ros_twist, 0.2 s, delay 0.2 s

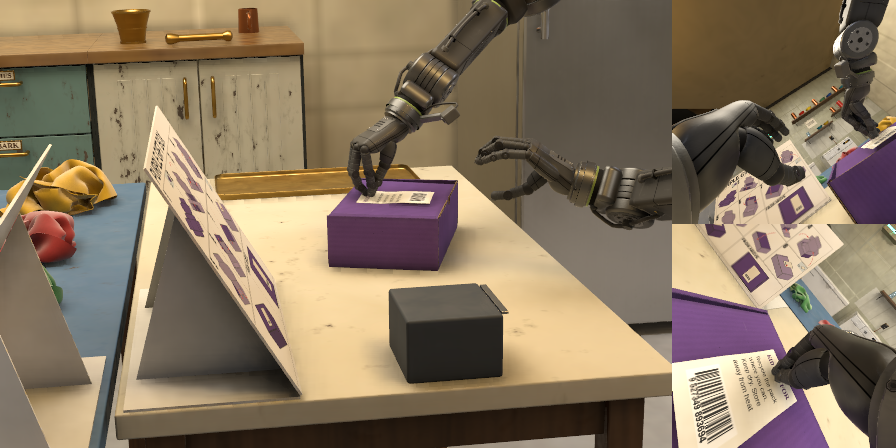R 574 16 93, 10 9 -99, 74 66 14, 0, tips 10 38 104, 17 41 105, 4 44 106, -10 42 102, -23 44 92. L 375 130 144, 93 0 -38, -38 0 -93, 44, tips 13 -11 105, 18 -68 105, 4 -68 105, -10 -68 102, -23 -69 92. Base. Camera 214 1699 497, 23 -94 -26, -97 -23 -3

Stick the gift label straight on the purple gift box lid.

right_twist: {linear: {x: 0.003, y: 0.004, z: 0.059}, angular: {x: 0.00, y: 0.00, z: 0.00}}
right_gripper: {position: 0.000}
right_thumb: {thumb_x: 0.000, thumb_y: 0.000, thumb_z: 0.000}
right_index: {index_x: 0.000, index_y: 0.000, index_z: 0.000}
right_middle: {middle_x: 0.000, middle_y: 0.000, middle_z: 0.000}
right_ring: {ring_x: 0.000, ring_y: 0.000, ring_z: 0.000}
right_little: {little_x: 0.000, little_y: 0.000, little_z: 0.000}
left_twist: {linear: {x: 0.000, y: 0.000, z: 0.000}, angular: {x: 0.00, y: 0.00, z: 0.00}}
left_gripper: {position: 0.044}
left_thumb: {thumb_x: 0.000, thumb_y: 0.000, thumb_z: 0.000}
left_index: {index_x: 0.000, index_y: 0.000, index_z: 0.000}
left_middle: {middle_x: 0.000, middle_y: 0.000, middle_z: 0.000}
left_ring: {ring_x: 0.000, ring_y: 0.000, ring_z: 0.000}
left_little: {little_x: 0.000, little_y: 0.000, little_z: 0.000}
cmd_vel: {linear: {x: 0.000, y: 0.000}, angular: {z: 0.00}}
